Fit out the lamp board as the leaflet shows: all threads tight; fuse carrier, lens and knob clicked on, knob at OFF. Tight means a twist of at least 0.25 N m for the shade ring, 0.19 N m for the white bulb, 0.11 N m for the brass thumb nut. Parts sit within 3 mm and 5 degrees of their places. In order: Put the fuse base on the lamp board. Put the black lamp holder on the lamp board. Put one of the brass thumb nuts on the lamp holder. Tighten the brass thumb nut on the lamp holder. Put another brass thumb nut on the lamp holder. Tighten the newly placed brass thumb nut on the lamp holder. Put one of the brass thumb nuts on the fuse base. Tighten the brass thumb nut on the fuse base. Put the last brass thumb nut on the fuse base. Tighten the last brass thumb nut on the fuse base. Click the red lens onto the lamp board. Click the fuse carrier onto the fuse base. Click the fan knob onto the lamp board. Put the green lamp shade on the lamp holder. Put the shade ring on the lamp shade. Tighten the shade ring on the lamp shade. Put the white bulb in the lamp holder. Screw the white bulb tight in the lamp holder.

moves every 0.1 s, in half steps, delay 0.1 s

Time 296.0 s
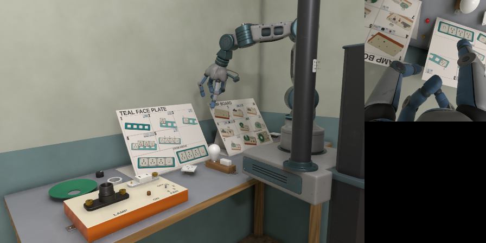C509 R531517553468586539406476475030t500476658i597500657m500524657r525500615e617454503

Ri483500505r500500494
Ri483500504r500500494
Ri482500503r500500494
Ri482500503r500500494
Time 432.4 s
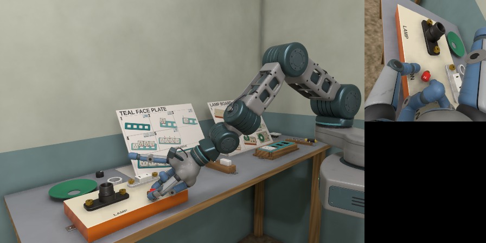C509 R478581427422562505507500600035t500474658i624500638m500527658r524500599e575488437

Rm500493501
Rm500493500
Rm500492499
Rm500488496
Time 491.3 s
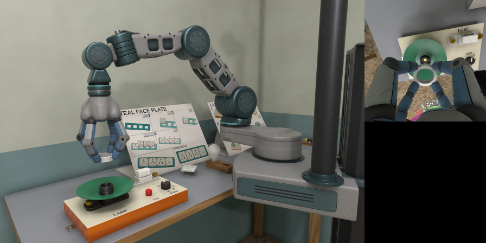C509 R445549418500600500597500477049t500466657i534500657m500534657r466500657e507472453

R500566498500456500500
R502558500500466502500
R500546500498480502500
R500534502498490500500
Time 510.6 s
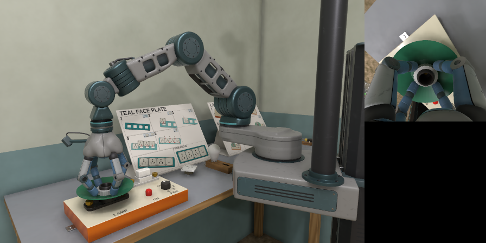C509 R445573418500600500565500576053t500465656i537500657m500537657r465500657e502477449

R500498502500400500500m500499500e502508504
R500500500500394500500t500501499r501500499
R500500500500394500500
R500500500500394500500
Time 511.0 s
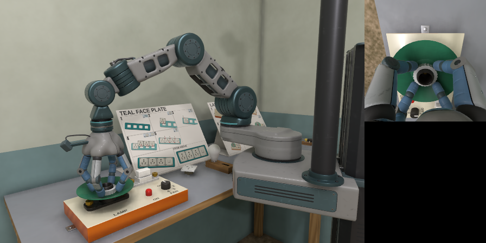C509 R445572418500600500497500600054t500464656i537500657m500537657r464500657e503477450

R500500500500394500500
R500500502500394500500r502500500
R498500500500394500500r502500500e500506502
R498500500500396500500t500502500
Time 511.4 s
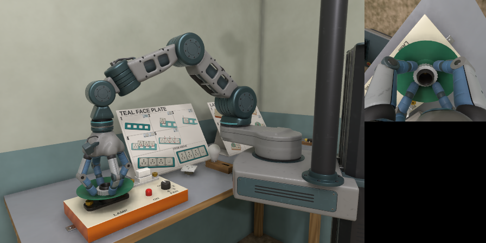C509 R445573418500600500427500568054t500465655i537500657m500537657r464500656e503477450

R500500500500396500500r503500499
R500500500500394500500
R500500500500394500500
R498500500500394500500e500506502
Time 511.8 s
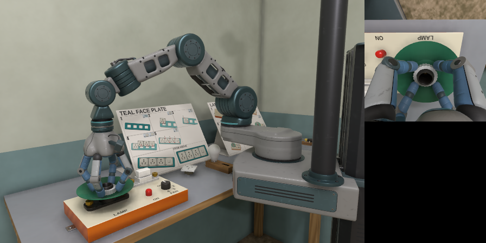C509 R445572418500600500400500497053t500465656i537500657m500537657r465500656e503478450

R498500498502394500500
R500500498502394500500t500502499
R500500498500402500500r503500499
R500500500500438500500
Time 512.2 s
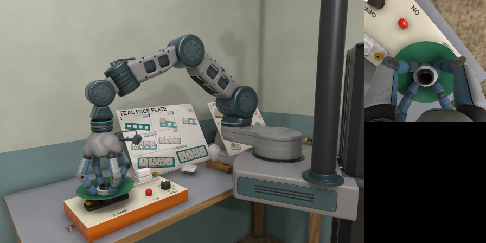C509 R445572418500600500432500427054t500465656i537500657m500537657r465500656e503478450

R500500500500476500500
hold
hold
Rt500497502i497500501m500497501r498500501
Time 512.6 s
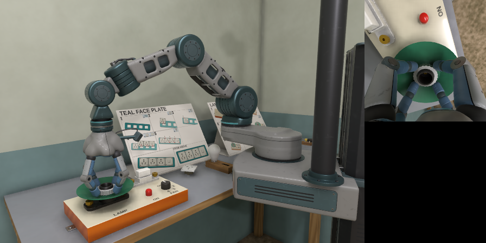C509 R445572418500600500455500411053t500465655i537500657m500537657r465500656e503478450

Rt500506499i486500496m500486496r513500497
Rt500517494i471500488m500471488r528500489
Rt500525489i462500479m500462479r538500480
R500500500500506500500t500521491i466500482m500466483r534500483
R500500500500534500500t500518493i469500485m500470485r531500485
R500500500500566500500t500517493i471500486m500471486r529500486e502504502
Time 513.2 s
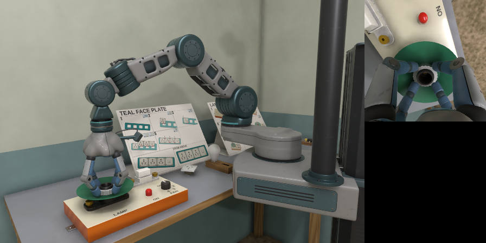C509 R445573418500600500453500412049t500466656i534500657m500533657r467500656e503478450

R502500500500594500500t500516494i472500487m500472487r528500487
R502500500500610500500m500473487r527500487
R502500500500616500500i473500487
R502500500498618500500t500515494i473500488m500474488r527500488
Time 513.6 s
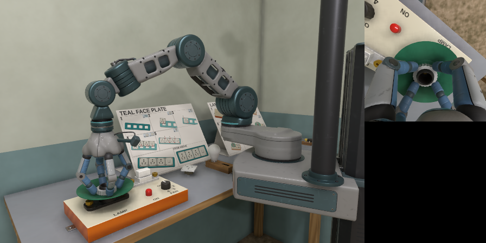C509 R445573418500600500410500457049t500466656i534500657m500534657r466500656e503478450

R502500498498618500500e498502500
R502500498498618500500
R502500498500618500500
R502500498500618500500
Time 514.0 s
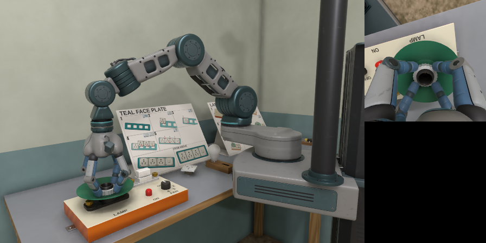C509 R445573418499600500409499542049t500466656i534500657m500534657r466500656e503478450

R500500498498618500500
R500500498498618500500e502500504
R500500498498618500500
R500500498500618500500
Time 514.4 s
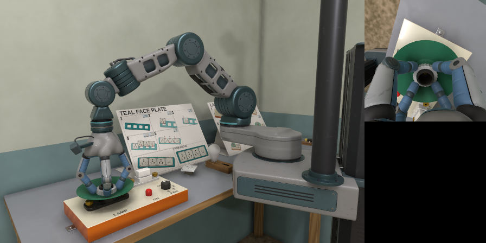C509 R445573418500600500474500597049t500466656i534500657m500534657r466500656e503477450

R500500498500618502500
R500500498500612502500e504498500
R500500498498574500500
R500500498498534500500
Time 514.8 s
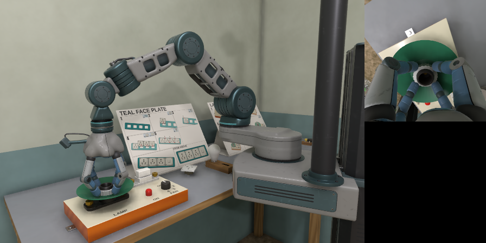C509 R445573418500600500557500582049t500466656i534500657m500534657r466500656e503477449

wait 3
Rt500508498i486500495m500486495r514500495
Rt500500501i501500500m500499500r501500500
Rt500498500i502500500m500502500r498500500
hold
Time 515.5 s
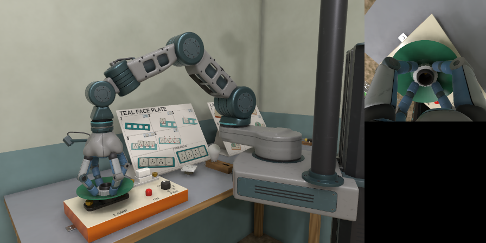C509 R445573418500600500569500573050t500466656i535500657m500534657r466500656e503477450

hold
hold
R500498500500484500500
R500498500500452500500
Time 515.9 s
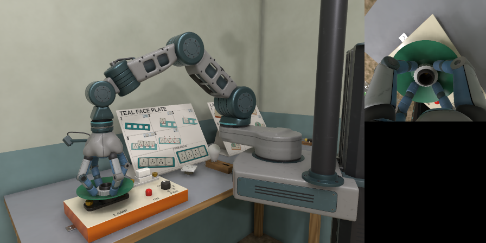C509 R445573418500600500568500573054t500464656i537500657m500537657r464500656e503477450

R500498502500422500500i498500500m500498500
R498498502502404500500i498500499m500498499
R498498500502394500500i497500499e504504502
R500500500500390500500m500498499
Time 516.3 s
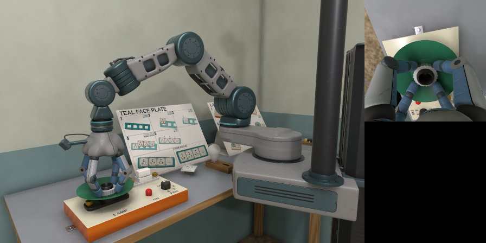C509 R445572418500600500514500599054t500464656i537500657m500537657r464500657e503477450

R500500500500390500500t500501500i499500500
R500500500500390500500i500500501m500498500r501500500
R500500500500390500500t500502500i500500501
R500500500500390500500i499500500e504504504
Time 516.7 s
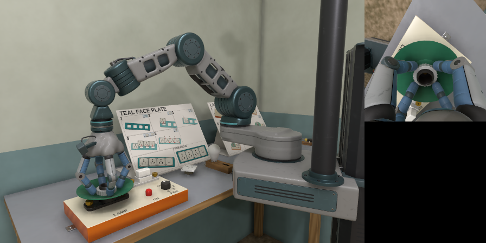C509 R445572418500600500446500584054t500464656i536500657m500536656r464500657e503477450

R500500500500390500500m500497500
R500500500500390500500i500500499
R500502500500390500500i500500499m500497499r502500499
R500502500502390500500t500502499
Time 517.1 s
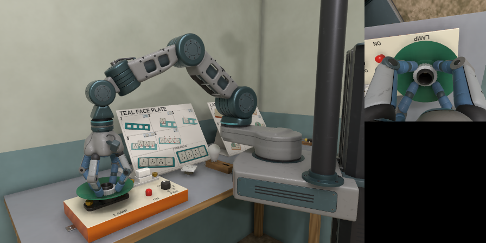C509 R445572418500600500400500508053t500464656i537500657m500536657r464500657e503478450

R500500498502390500500e500508498
R500500498500390500500
R500500500500390500500
R500500500500390500500
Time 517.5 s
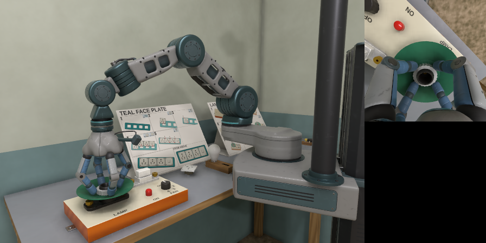C509 R445572418500600500426499433053t500464656i537500656m500536657r464500656e503478451

R500500500502390500500
R500500500502390500500e504504500
R500502500500390500500t500503499i499500500r502500499
R500502500500390500500r502500500
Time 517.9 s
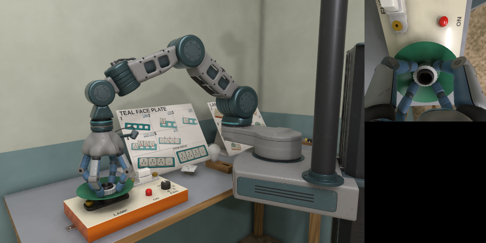C509 R445572418500600500488500401053t500464656i537500656m500536657r464500656e503479450

R500500500500414500500
R500500498500458500500r502500500
R500502498500488502500
Rt500503500
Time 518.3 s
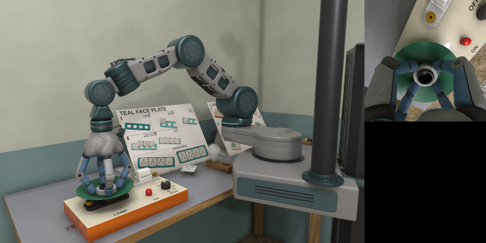C509 R445572418500600500546500411052t500465655i537500657m500536657r464500656e503479451

Ri499500501r502500500
Rt500504500i490500498m500490498r510500498
R500502500t500514495i474500490m500475490r525500490
R500504500t500523489i462500479m500462480r537500480
Rt500524489i462500479m500462479r537500479
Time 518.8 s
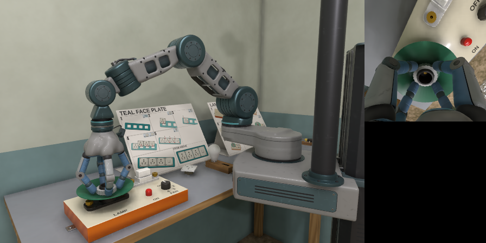C509 R445572418499600500547500412050t500465656i535500657m500534656r466500656e504479451

R500504500500514498500m500463480r537500480
R500504500500544498500
R500504500500574500500e500506500
R500504500500600500500
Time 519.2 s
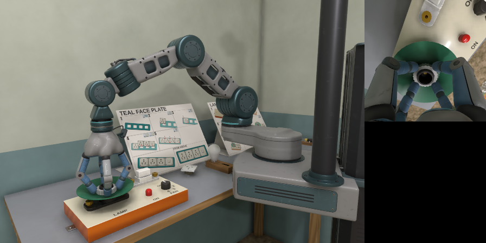C509 R445573418500600500534500406048t500466655i534500656m500533656r467500656e503479451

R502504500500614500500
R502504500500620500500
R502504500500620500500
R500504500500620498500e498506500
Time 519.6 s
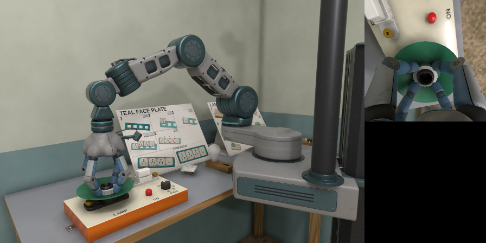C509 R445573418499600500457500410048t500466655i534500656m500533656r467500656e504478450

R500504500500620498500
R502504500498620500500
R502504500498620500500
R502504498500620500500
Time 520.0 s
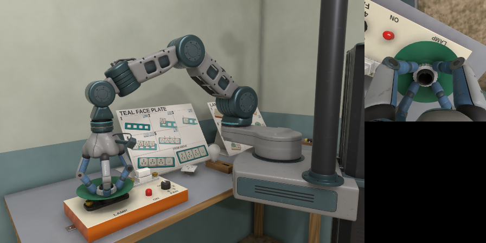C509 R445573418499600501403499476048t500466655i534500656m500534656r467500656e503478450

R500504498500620500500
R500504498498618500500e500502502
R500504498498602500500
R500502498498566500500
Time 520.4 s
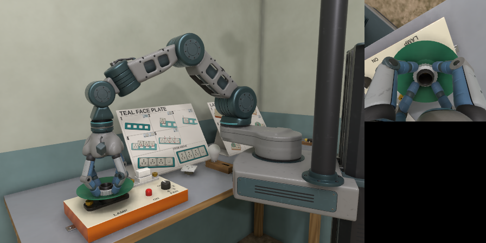C509 R445573418500600501419499559048t500467655i534500656m500534656r467500656e503478450

R500502498500536500500
R500502500500522500500
R500502500500518500500
R500502498498514500500
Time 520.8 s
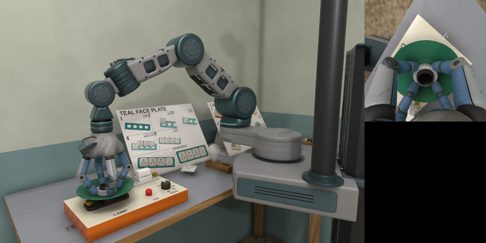C509 R445573418500600501444499583048t500467655i534500656m500534656r467500656e503478450

R500502498498510500500
R500502498500508500500
R500502498500508500500
R500502498500508500500
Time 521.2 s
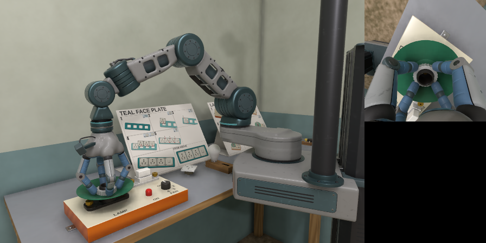C509 R445573418500600500451500587048t500467655i534500656m500534656r467500656e503478450

R500502498500508502500
R500504498500508502500
R500502498498508500500
R500502498498508500500
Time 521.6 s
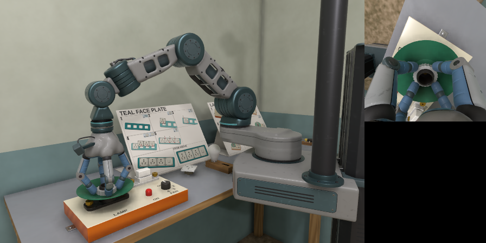C509 R445573418500600501456499590048t500467655i534500656m500534656r467500656e503477449

R500502498500508500500
R500502498500508500500
R500502498500510500500
R500502498500514500500
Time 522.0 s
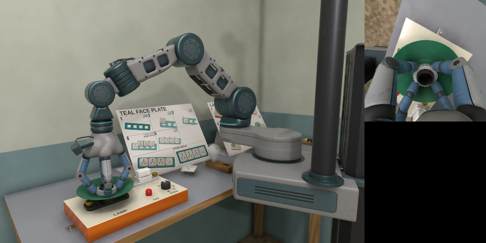C509 R445573418500600501461500592048t500467655i534500656m500534656r467500656e503477450

R500502498500520500500
R500502498498522500500
R500502498498522502500
R500502498500522502500
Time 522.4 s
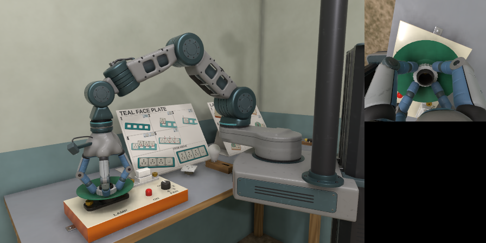C509 R445573418500600500473500596048t500467655i534500656m500534656r467500656e502477450

R500502498500522500500
R500502498500522500500
R500502498500522500500e504506504
R500502498500522500500
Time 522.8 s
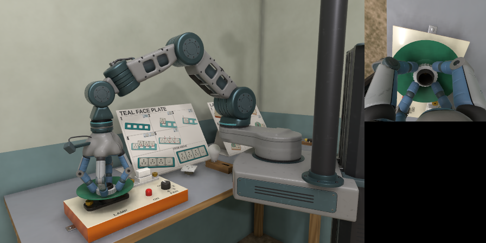C509 R445573418500600501489499599048t500467655i534500656m500534656r467500656e502477449

R500502498498522500500
R500502498500522500500
R500502500500522502500
R500502500500522502500
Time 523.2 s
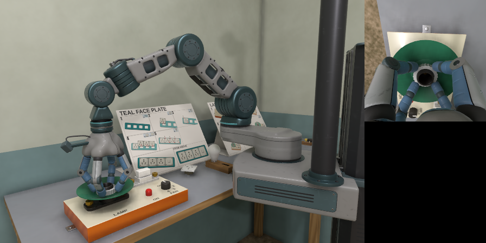C509 R445573418501600500505500600048t500467655i534500656m500534656r467500656e502478450

R500502500500520500500
R500502498500514500500
R500502498500510500500
R500502498498508500500
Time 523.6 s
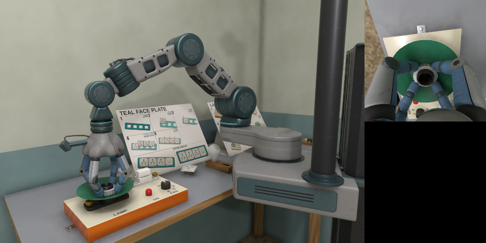C509 R445573418500600501518499598048t500467655i534500656m500534656r467500656e503478450

R500502498500508500500
R500502498500508502500
R500502498500510502500
R500502500500514500500
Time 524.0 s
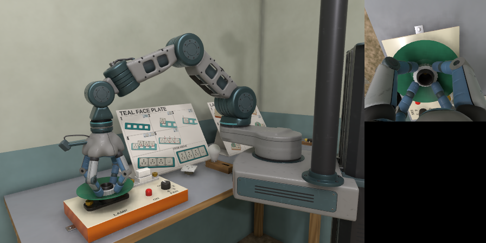C509 R445573418500600500524499597048t500467655i534500656m500534656r467500656e503477450

R500502498500520500500
R500502498500522500500
R500502500500524500500
R500502498500530500500
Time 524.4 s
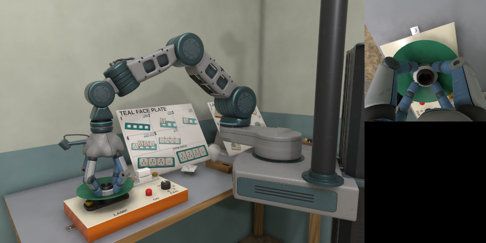C509 R445573418500600500536499593048t500467655i534500656m500534656r467500656e502477450

R500502498500528502500
R500502500500516502500
hold
hold
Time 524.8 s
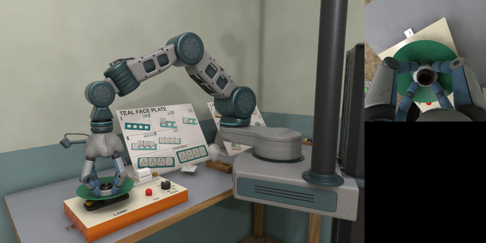C509 R445573418500600500551500586048t500466655i534500656m500534656r467500656e502477449

Rt500514495i476499490m500476490r523499490
Rt500502499i496500499m500496499r504500499
R500502500500490500500t500499500i501500500m500501500r499500500
R500498500500460500500t500499500m500501500r499500500
R500498500500430500500
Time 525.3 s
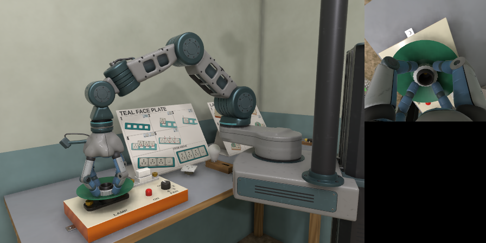C509 R445573418500600500546500589052t500465655i536500657m500536657r465500656e502477450

R500498500500408500500
R500498500500396500500e504504504
R500498500500392500500
R500498500500408500500m500498499r502500499
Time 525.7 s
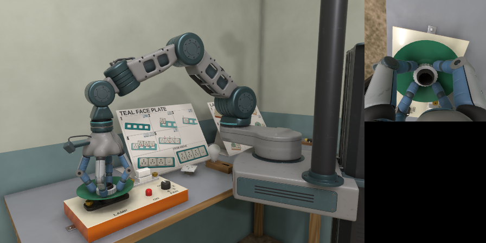C509 R446573418500600500478500598054t500464655i537500657m500536657r464500656e503477450

R498500500500450500500t500501499i498500499
hold
R500498500500498500500m500497499
Rt500502500i498500499
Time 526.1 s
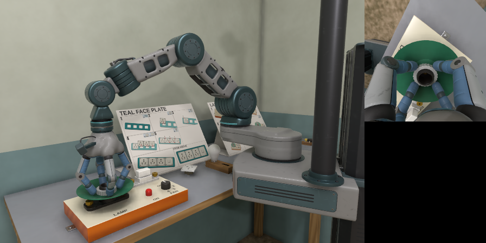C509 R445573418500600500448500586053t500464655i536500657m500536656r464500656e503477450

Rr503500499
Ri490500497m500490497r509500497
Rt500512496i475500490m500475490r524500490
Rt500522491i462500481m500462481r537500481
Ri462500480m500463480r537500480
R500498500500512500500t500521491
R500498498500544500500r536500481
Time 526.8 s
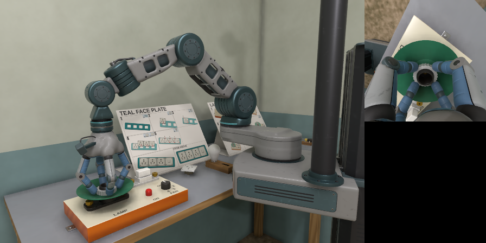C509 R445573418500600500448500586049t500466655i534500656m500534656r467500656e503477450

R500498498500576500500
R500498498500600502500e502504500
R500498498500612502500
R500498498498616500500
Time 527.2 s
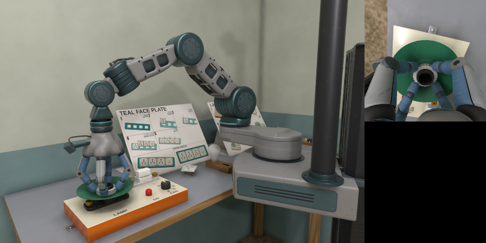C509 R445573418500600500486500599048t500466655i534500656m500534656r467500656e503477450

R500500498500604500500
R500498498500572500500
R500498498500540500500
R500498498500516500500
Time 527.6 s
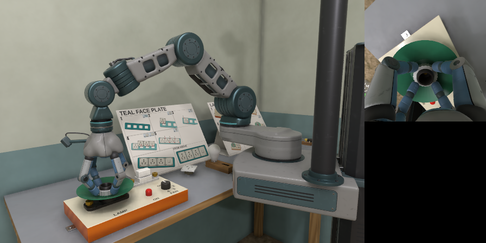C509 R445573418500600500560500580048t500467655i534500656m500534656r467500656e502477450

hold
hold
Rt500513495i477500490m500477490r523500490
Rt500502500i496500499m500496499r504500499
R500498498500488500500t500499500i501500500m500501500r499500500
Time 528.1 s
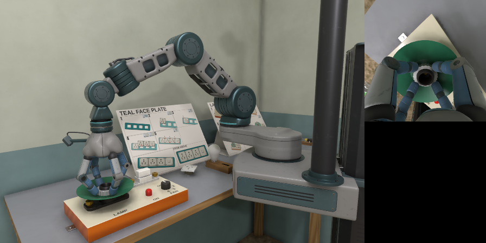C509 R445573418500600500569500573049t500466655i534500656m500534656r466500656e502477450

R500498500500458500500
R500498500500428500500
R500500500500406500500
R500500500500394500500i498500499m500498499r502500499e504508504
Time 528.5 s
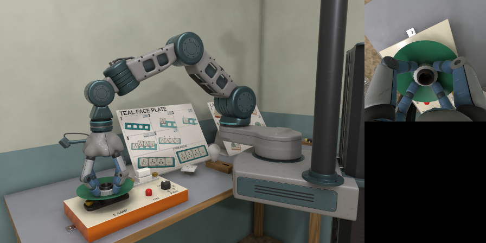C509 R445572418500600500538500593053t500465655i536500657m500537657r464500656e502477450

R500500500500390500500m500497499
R500500500500390500500t500501499i497500499
R500500500500390500500m500496499r503500499
R500500500500390500500t500502500
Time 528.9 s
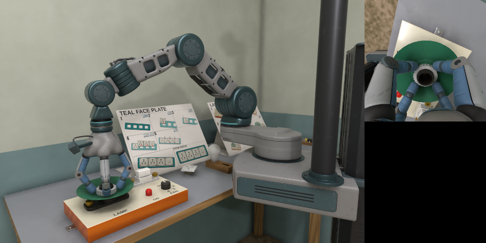C509 R445573418500600500459500591053t500465655i536500656m500536656r464500656e503478450

R500500500500390500500t500495503i501500501m500500501r498500501
R500500500500390500500t500497502i497500500m500497500r502500500e504504504
R500500500500390500500t500501500i492500498m500492498r507500499
R500500500500390500500t500499501i503500501m500503500r497500501
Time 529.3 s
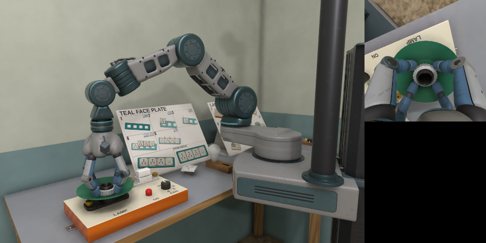C509 R445572418500600500409500542056t500462657i536500657m500537657r463500656e503478450

R500500500500390500500i505500501m500505501
R500500500500388500500i506500501m500506501r495500501
R500500500502390500500i503500501m500503501r498500501e502508500
R500500500502390500500i501500500m500501500
